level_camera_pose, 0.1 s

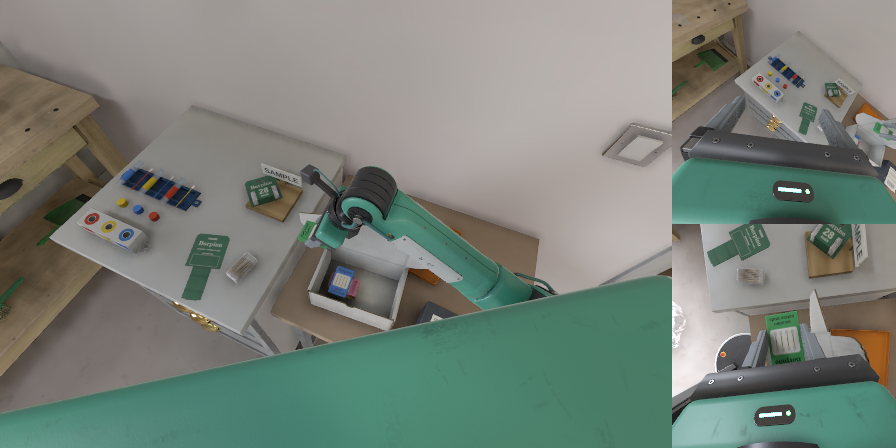R -40 576 348, -44 87 21, 37 -4 93, 46. L -540 330 191, -4 64 76, 99 -9 13, 110. Base. Head -11 57. Camera 837, 0 84 54, 100 0 0
R490644337456587521537496593046 L365583298496564576599491513110 B500500500 E500500

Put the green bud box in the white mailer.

R499653333453585522538497592045
